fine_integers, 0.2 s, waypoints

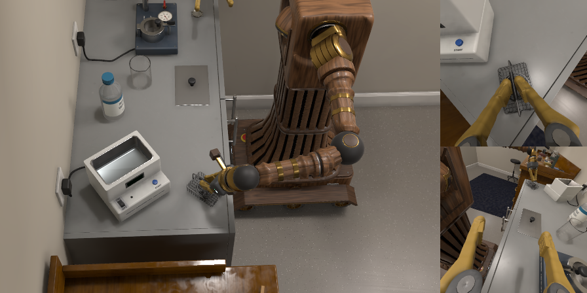R 379 -65 175, -13 89 -44, 99 13 -3, 100. L 427 560 60, 47 -40 -79, -65 -76 0, 6. Camera 495 1455 1615, -6 -55 -83, -100 6 4
37877,-6546,17455,-14250,-15932,-8563,10000,42731,55992,5998,26011,-9514,9001,556

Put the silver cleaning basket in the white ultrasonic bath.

37869,-6545,17434,-14255,-15933,-8581,10000,42758,56030,6494,25986,-9527,9007,0
